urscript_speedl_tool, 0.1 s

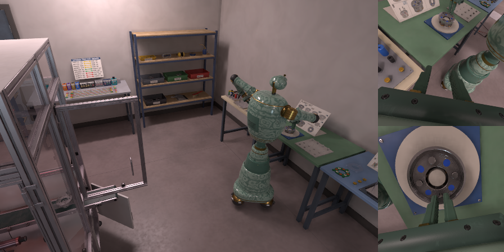R 1175 1262 2211, 0 100 0, 93 0 37, 12. L 764 1119 2535, 62 65 -45, -59 0 -81, 40. Base. Camera 2198, 0 49 87, 100 0 0

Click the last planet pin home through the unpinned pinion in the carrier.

speedl(in_tool([0.022, -0.003, 0.017, 0.00, 0.00, 0.00]), a=5) # right
rq_move(255) # right
speedl(in_tool([0.000, 0.000, 0.000, 0.00, 0.00, 0.00]), a=5) # left
rq_move(162) # left
set_base([0.000, 0.000, 0.00])
